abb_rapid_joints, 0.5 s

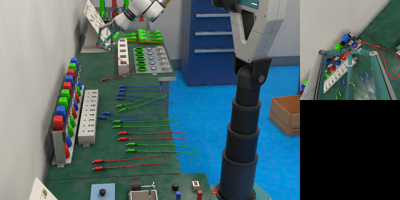R joints 70 110 -98 133 26 -50 -114, 440 -600 247, 60 -35 -72, -75 8 -66, 6, tips 0 -14 199, 6 3 197, -6 4 198. Torso joints 450. Base. Camera 1041 1111 863, -41 -79 -45, -89 46 0
MoveAbsJ [69.8,109.5,-98.2,132.9,25.9,-49.6,-113.9], vmax, fine, tool0;
g_MoveTo 5.7;
Set_thumb [0.0,-13.9,198.9];
Set_index [5.6,3.4,197.1];
Set_middle [-6.1,4.0,197.7];
Set_torso [450.1];
Set_base [0.0,0.0,0.0];

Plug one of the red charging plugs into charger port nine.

MoveAbsJ [62.6,97.0,-114.7,124.8,-26.1,-58.0,-113.1], vmax, fine, tool0;
g_MoveTo 20.7;
Set_thumb [0.0,13.3,187.8];
Set_index [-5.4,-16.6,189.1];
Set_middle [5.9,-18.0,188.6];
Set_base [0.0,0.1,0.0];
